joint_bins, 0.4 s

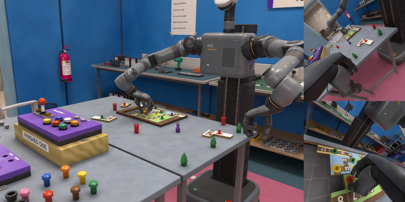R joints 26 65 -34 95 109 -103 -107, 416 -320 44, -12 5 -99, -73 68 12, 23, tips 17 27 124, 25 66 125, 6 66 125, -13 40 64. L joints 70 64 -78 52 136 -86 -104, 592 397 120, 0 -1 -100, 17 99 -1, 34, tips 17 -21 123, 26 -72 125, 6 -72 125, -13 -40 66. Torso joints 643. Base. Camera 1618 741 511, -74 -62 -25, -64 77 0

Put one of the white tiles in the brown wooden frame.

128 131 134 161 140 153 179 52 128 133 128 128 128 128 128 128 128 128 128 128 128 127 128 127 128 128 128 93 128 128 128 128 128 128 128 128 128 128 128 128 128 128 128 128
